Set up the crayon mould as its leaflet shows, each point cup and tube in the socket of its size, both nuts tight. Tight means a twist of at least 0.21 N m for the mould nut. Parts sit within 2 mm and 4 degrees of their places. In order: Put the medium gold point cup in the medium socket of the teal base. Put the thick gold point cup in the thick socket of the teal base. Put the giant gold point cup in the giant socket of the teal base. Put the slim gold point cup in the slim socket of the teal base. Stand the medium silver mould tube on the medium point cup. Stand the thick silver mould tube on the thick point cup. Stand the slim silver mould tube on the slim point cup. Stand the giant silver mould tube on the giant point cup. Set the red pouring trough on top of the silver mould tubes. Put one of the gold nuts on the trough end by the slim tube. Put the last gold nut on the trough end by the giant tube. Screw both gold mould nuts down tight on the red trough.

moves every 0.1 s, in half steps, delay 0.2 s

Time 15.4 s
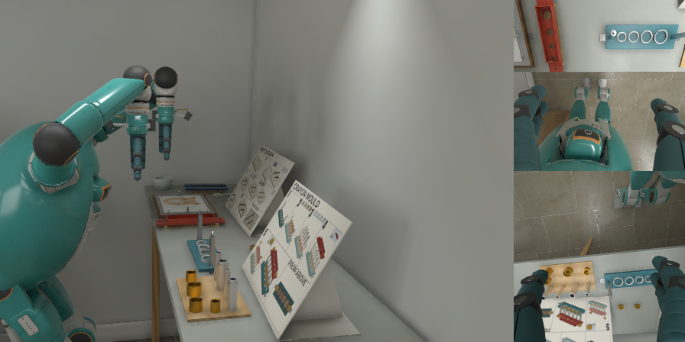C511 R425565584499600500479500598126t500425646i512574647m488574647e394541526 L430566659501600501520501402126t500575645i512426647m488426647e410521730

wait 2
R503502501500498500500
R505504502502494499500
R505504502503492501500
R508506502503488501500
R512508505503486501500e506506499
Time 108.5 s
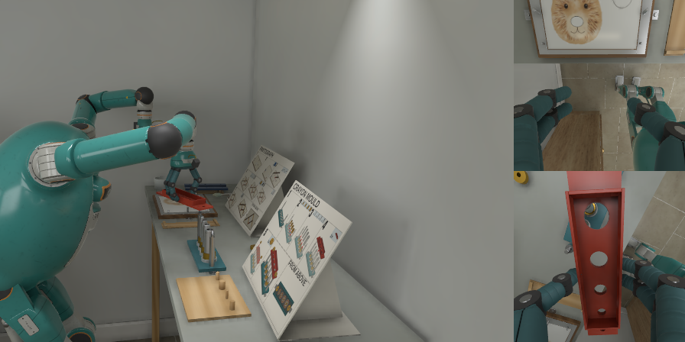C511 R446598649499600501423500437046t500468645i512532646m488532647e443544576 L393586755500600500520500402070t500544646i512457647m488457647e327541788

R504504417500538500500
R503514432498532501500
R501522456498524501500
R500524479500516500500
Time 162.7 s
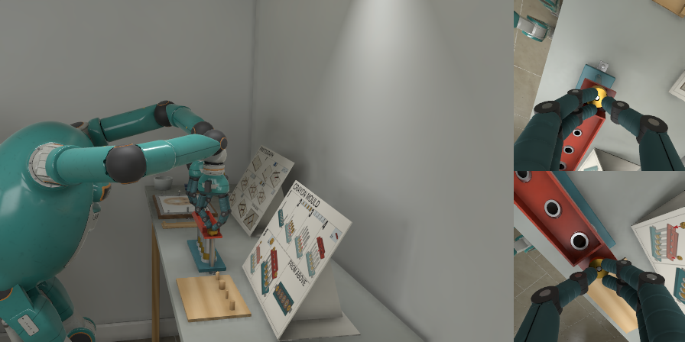C511 R473607603500600500598500479005t500489645i512510647m488511647e427554544 L459608657499600500573500568004t500511645i512490647m488490647e421539720

R500508500498412501500 L500508500498412501500
R500524500500456500500 L501522502501456502500
R500526500500514500500 L500528500501514502500
R502526499501572502500 L500528500501572502500
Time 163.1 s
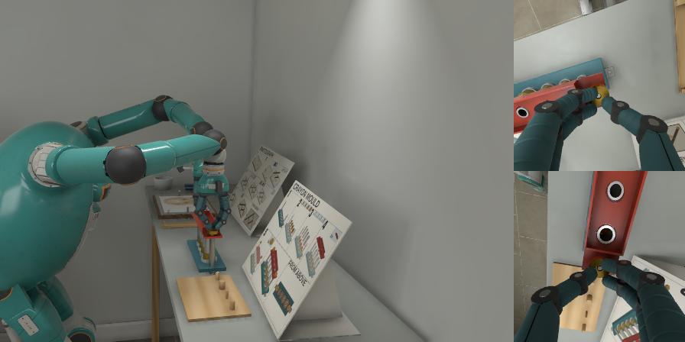C511 R473607603500600500584500554004t500489645i512510647m488511647e427555544 L459608657500600499503501600004t500511645i512490647m488490647e419534719

R502526499501604502500e500500500 L500528500501606502500t500500501
R502526499499614503500e501498502 L501528502503616501500
R503526501499616503500t500500502 L499528503503616501500t500501502m500499501
R503526501501618502500m500499501 L500528504503616501500
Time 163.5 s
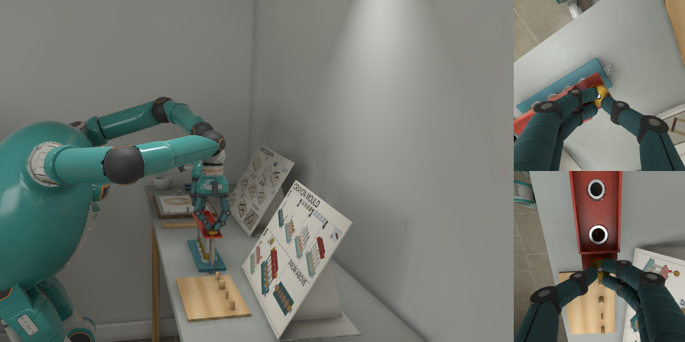C511 R473608603502600500598498517004t500489644i512510646m488510646e427554543 L459608657501600499541500591003t500511644i512490646m488491646e420537719

R503526498501618502500t500499502 L500528504503618501500i500500501m500499501
R503526498501618502500 L501528506504618503500
R503526498499616503500e499500498 L502528508504618503500t500502502
R503526498499616503500e500500500 L503528505501618502500t500503502i500499502m500498501
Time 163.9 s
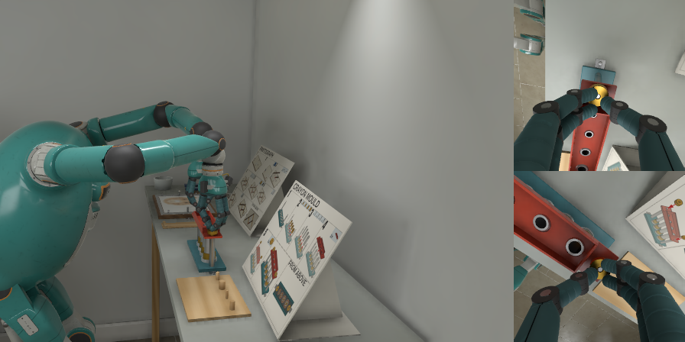C511 R473608603501600500577499437004t500490645i512510647m488511647e427554544 L459608656501600499596499528002t500510645i512490646m488490646e421541721

R503526498501618502500 L501528506501618502500t500504502m500497501
R503526498501618502500 L503528505503616501500t500505502
R503526498499616503500m500498501e500498500 L504530507504616503500i500497502m500496501
R503526498499616503500t500498502 L504530507504618503500t500505503m500496502
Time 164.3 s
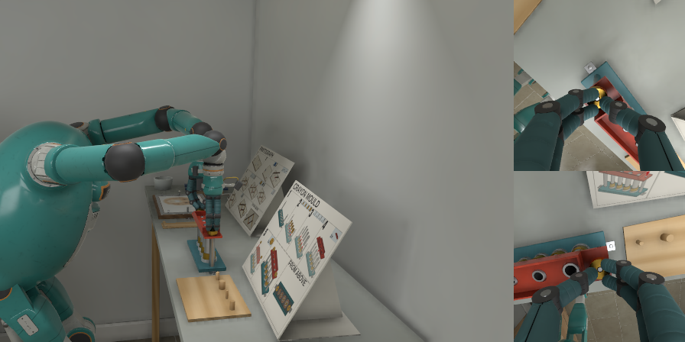C511 R473608604500600500502500400004t500490645i512510647m488510646e427553544 L459608656501600499583498445000t500509645i512492646m488492646e422545722

R503526498499618503500 L504528507503616501500t500506503m500495502
R503526498499618503500 L504530507503616501500i500495502e504518503
R503526496499618503500t500498501m500499500 L504530507503618501500
R503528496500618504500 L504530507503618501500t500506503i500495503
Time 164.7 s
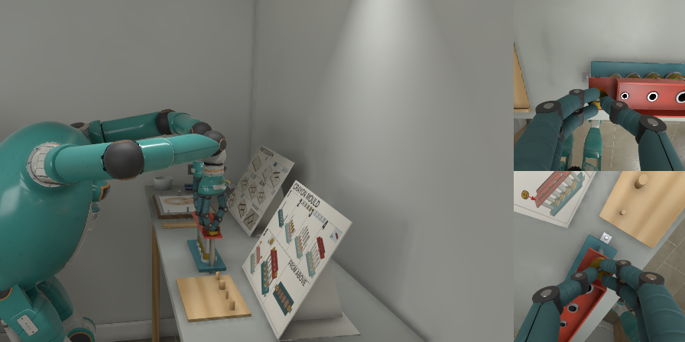C511 R473607603501600501426501433003t500489646i512510647m488510647e427552544 L459608656501600499513499401001t500510645i512492646m488491646e423548722

R503526496500618504500 L504530507504616500500i500495503m500494503
R502526495500618504500e500498500 L504530507504616500500i500494503
R500526491498618505500i500502501m500501501e496498497 L504530507504618500500
R496526489499618507500t500496502i500503501e499500498 L504532507504616500500i500493502
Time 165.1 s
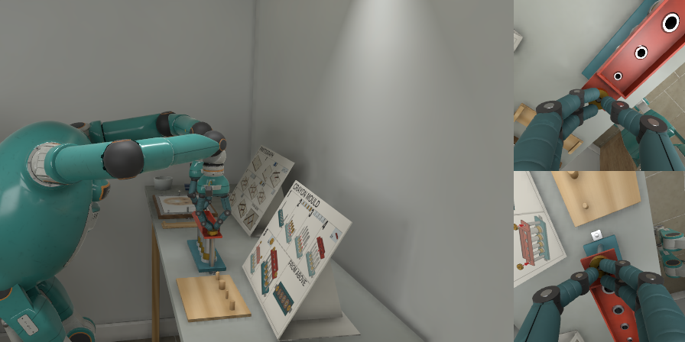C511 R474608604502600502401501513001t500490645i512508646m488508646e427552544 L458608656501600498433499426002t500511645i512492647m488491646e423550723

R495526487499618507500m500501500e498500497 L504532507504616500500
R492526490501618506500 L504532507503616498500m500494502
R492526493501618506500t500496502i500503502 L507532508503616498500
R493526495501618506500i500504502 L507532508502618499500i500494501
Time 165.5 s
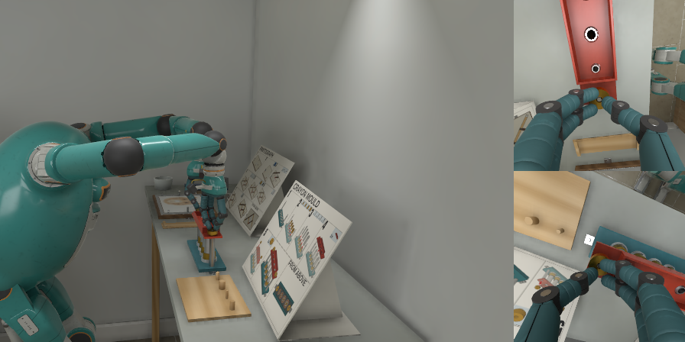C511 R474608604503600501445501584002t500490645i512509646m488509647e427550544 L458608656500600499400500502003t500511646i512491647m488491647e424552723

R494526497501592506500 L508532507503592501500
R495526498501546506500t500494503 L508532507502544499500
Rt500493503i500506502
Rm500496498
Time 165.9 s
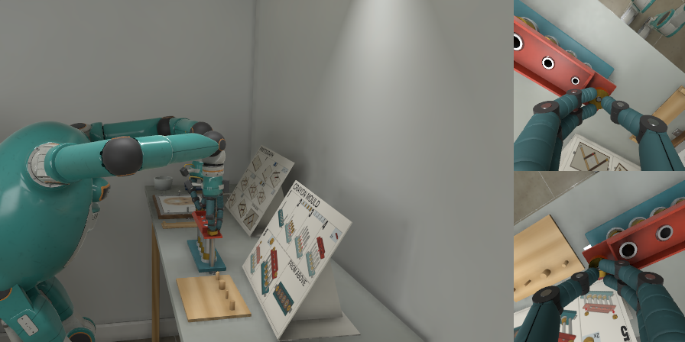C511 R474608603503600500521499598002t500491644i512508646m488513648e426550544 L458608656500600499432500573005t500511645i512488647m488489647e424554723

Rt500492504i500506503 L507532505501502502500i500498502
Rt500491504i500507503m500495498
Li500499501
R496518500t500480504i500517503m500504498 L507522505t500516502i500489500m500487501
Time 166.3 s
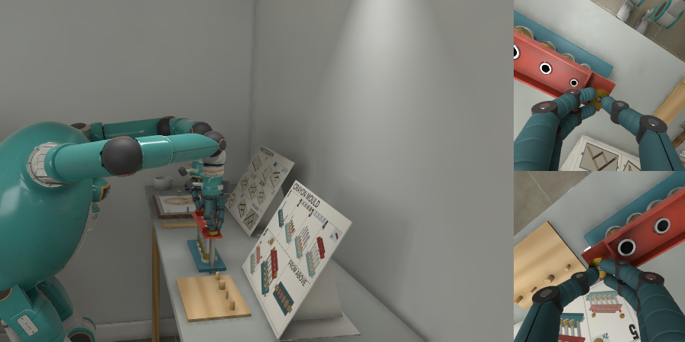C511 R474608603502600501526499597002t500491644i512508646m488513647e426550544 L458608656500600499435501576005t500511645i512488647m488489647e424554723

R496504500t500471503i500526502m500512498 L506506506t500524501i500481500m500479500
R497496499497480504500t500470502i500527501m500514498 L505494504502476499500t500526501i500479500m500477500
R500494500500440500500t500489499m500509500e498492501 L502486499500434500500t500508499i500486500m500492499e496480500
R499496503500412500500t500505498m500504501 L498492497500404500500t500496499m500502500
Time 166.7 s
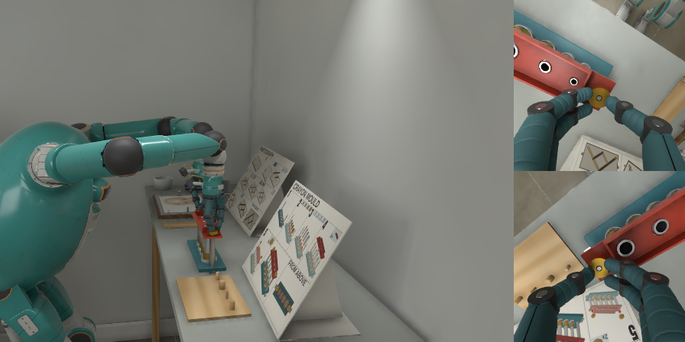C511 R473608603501600500526499597021t500478647i512517646m488516646e426550544 L459608657499600500435500576024t500523647i512483646m488479647e424554723

R500498500500404500500t500510499i500496500 L499496498500394500500t500492499i500503500m500506500
R503500501500402500500i500490500m500500501 L500502500500392500500i500506500m500505500
R502500499500402500500 L502504499500390500500
R501500502499402498500 L502504499501392502500
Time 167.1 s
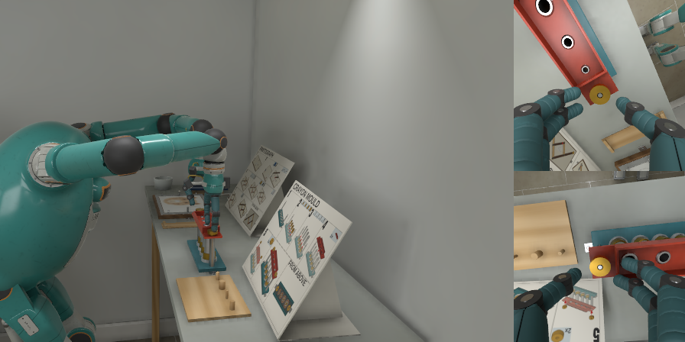C511 R473606603500600501469499595042t500470646i512535647m488525646e426549544 L459606656500600500403500523040t500529646i512470646m488473647e423550723

R499502503499402498500t500501500 L502506499499392503500
R498504501498402501500e503500501 L502512499498416501500
R500504500498400501500 L500520500500460500500
R501504502500402500500 L498522501
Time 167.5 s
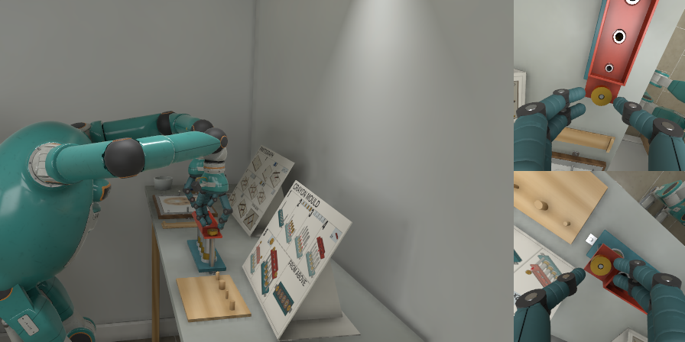C511 R474606603500600501413500549034t500474646i512526647m488525647e427551544 L459606656500600500417500445034t500526645i512475646m488475647e423549722

R500506500500402500500 L500518500
R500504500499402498500 L502512499500500500500
R498504501499402498500
R498510501500424500500e499500498
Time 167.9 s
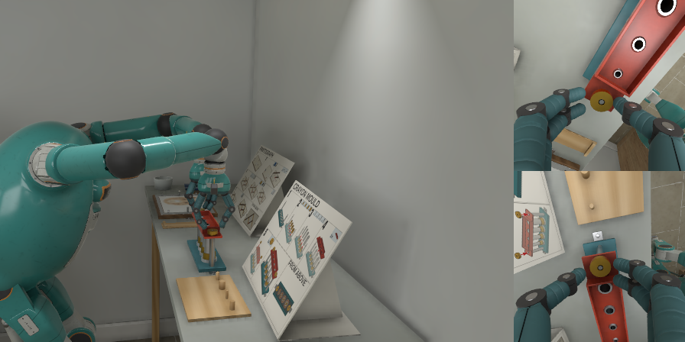C511 R474606603499600501403500477034t500474646i512525647m488525647e427551544 L459610656500600500428500431034t500526645i512475646m488475647e423550723

R500518500500462500500
R500520500 Lt500499500
R500518500
R500512500t500505500i500494500m500492500 Lt500499500i500508500m500505500
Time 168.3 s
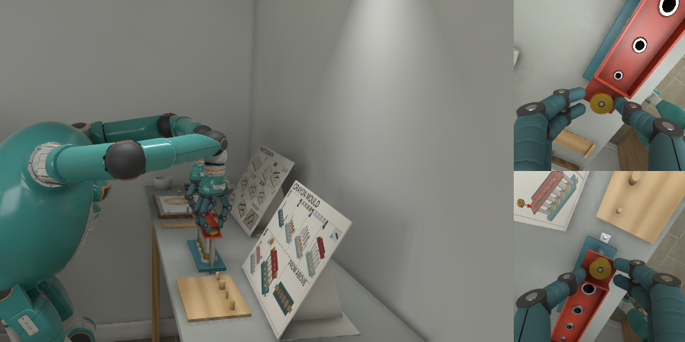C511 R473608603500600500428500431034t500474646i512525647m488525647e427552544 L459610656500600500428500431034t500526645i512475646m488475647e423551722

Rm500490500 Lt500501500i500511500
Rt500506500i500494500m500495500 Lt500501500i500504500m500505500
Rt500506500i500494500 Lt500500501i500505500m500505500
Rt500506498i500495498m500495498 Lt500499500m500505500
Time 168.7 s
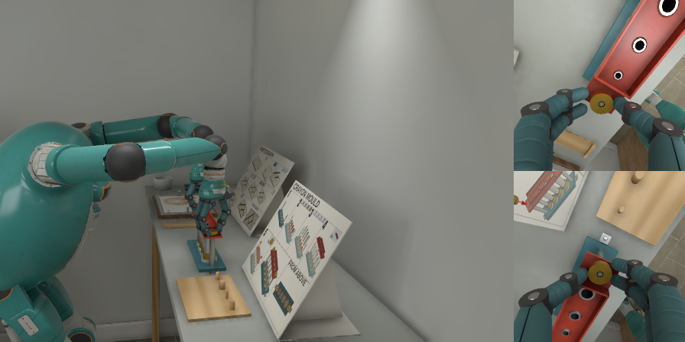C511 R473610603500600500428500430026t500478646i512522647m488520647e427553544 L459610656500600500428500431029t500526645i512481646m488478647e423551722

Rt500517493i500487495m500485495 Lt500496499i500502499m500503499
Rt500522490i500483493m500481493 Lt500485495i500509496m500509496
Rt500522490 Lt500474490i500517493m500517493
Rt500524489i500482493m500480492 Lt500472488i500518492m500519492
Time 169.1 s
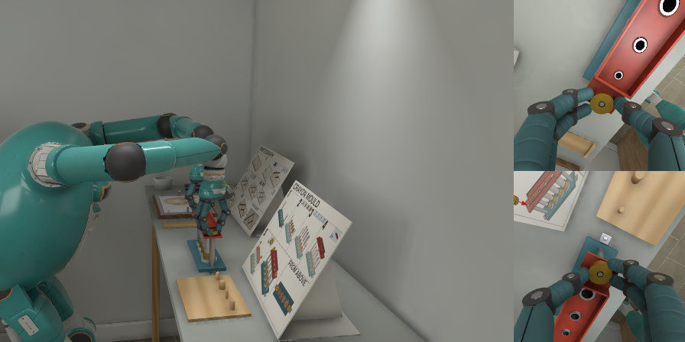C511 R473610603500600500428500430021t500480646i512518647m488518647e427553544 L459610656500600500428500431025t500526646i512485646m488483647e423551722

Rt500527487i500480492m500478491 Lt500471486i500520491m500521490
Rt500529485i500478491m500476490 Lt500470485i500520491m500522490
Rt500530484i500478490m500475489
L501500502
R500500500
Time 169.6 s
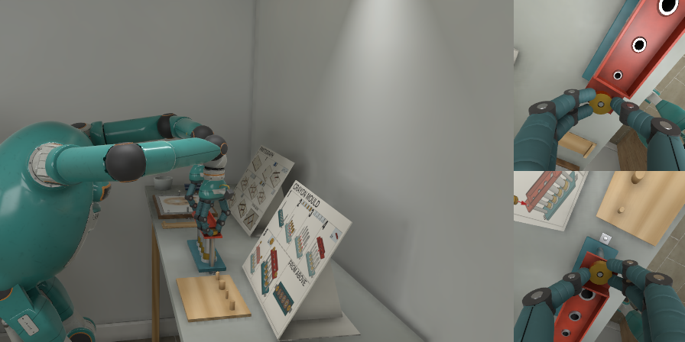C511 R473611603500600500428500430019t500481645i512517646m488517646e427553544 L459610656500600500428500431019t500522645i512487645m488485646e423551722

hold
R500500500500506500500 L501500502500506500500
R500500500500516500500 L501500502500516500500
R500500500500524500500 L501500502500522500500
R500500500500528500500 L501500502500524500500
R500500500500528500500 L501500502500526500500
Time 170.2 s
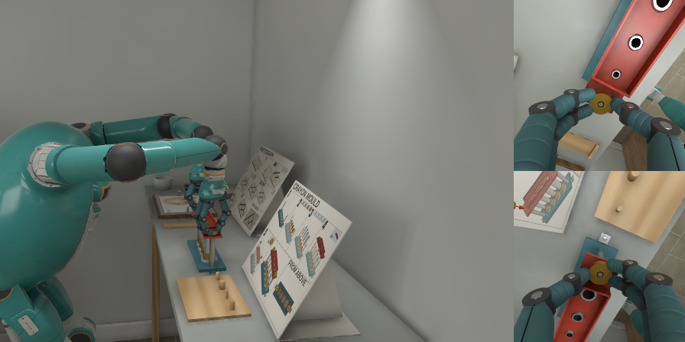C511 R473611603500600500423500436019t500481645i512517646m488517646e427553544 L459610656500600500423500437019t500522645i512487645m488485646e423551722

R500500500500526500500 L501500502500528500500
R500500500500524500500 L501500502500524500500
R500500500500518500500 L501500502500516500500
R500500500500512500500 L499500503500510500500i500521490
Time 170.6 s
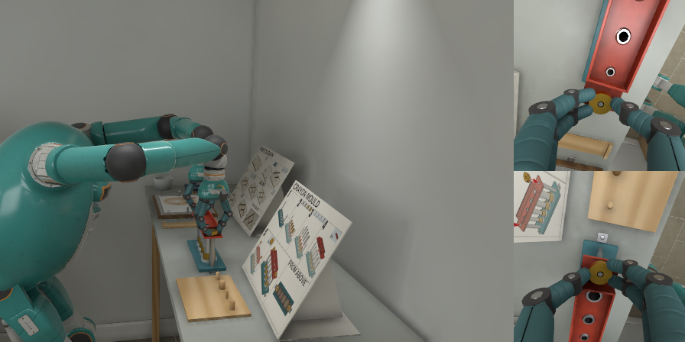C511 R473611603500600500412500452019t500481645i512517646m488517646e427553544 L459610656500600500412500453019t500522645i512487645m488485646e423552722

R500500500500510500500 L500500504500508500500
R500500500500510500500 L502500503500508500500
R500500500500510500500 L501500502502508499500
R500500500500510500500 L499500503502510499500
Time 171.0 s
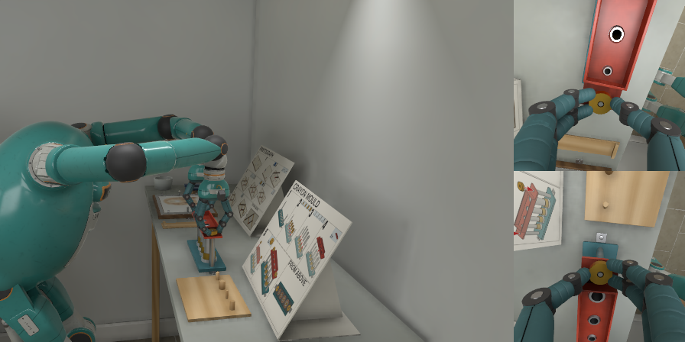C511 R473611603500600500409500459019t500481645i512517646m488518646e427553544 L459610656500600499408500460019t500522644i512487645m488485645e424552723

R499500503500510500500 L500500504500510500500
R499500503500510500500t500530484i500480492m500473488 L500500504500508500500
R499500503500510500500 L500500504500508500500
R499500503500508500500 L500500504500510500500
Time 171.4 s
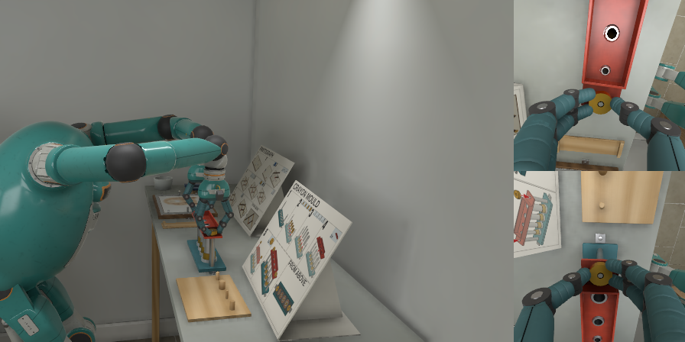C511 R474611603500600500406500466019t500481645i512515646m488518647e427553544 L459610656500600500406500466019t500522644i512487645m488485645e424552723

R499500503502508499500 L500500504500510500500
R499500503502512499500 L500500504500512500500
R500500504500520500500 L500500504500520500500
R500500504500520500500t500529485i500483493 L500500504501518502500
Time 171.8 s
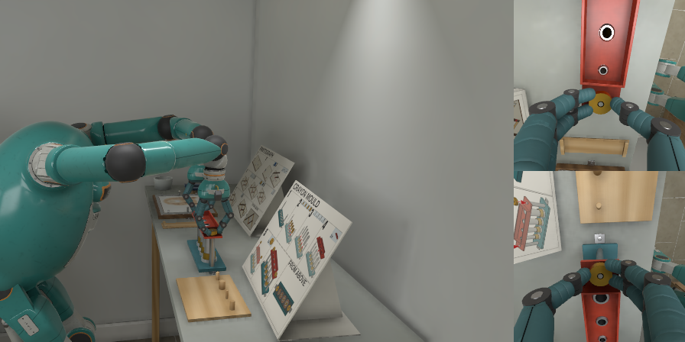C511 R474611603500600500404500473018t500481645i512515646m488518647e427553544 L459610656501600500404500473019t500522644i512487645m488485645e424552723

L500500504501510502500
hold
hold
L500498504500498500500t500478491i500517493m500517493
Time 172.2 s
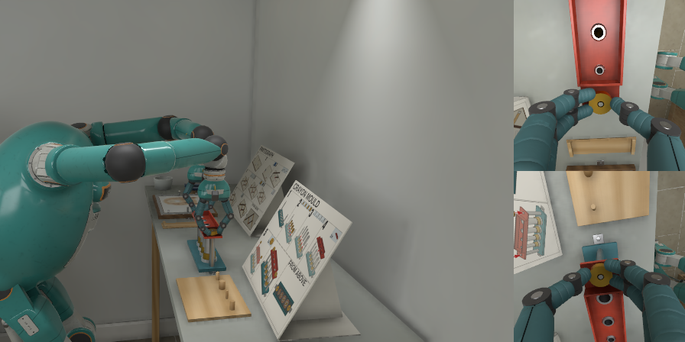C511 R474611603500600500402500482018t500481645i512514646m488519647e427553544 L459610656500600500401500483019t500522644i512487645m488485645e424553723

L500498504500494500500t500492498i500506498m500506498
L500498504500488500500t500501500i500499500m500499500
L500496504500482500500t500502500i500498500m500498500e498488501
L500498504500464500500t500502500i500497500m500497500
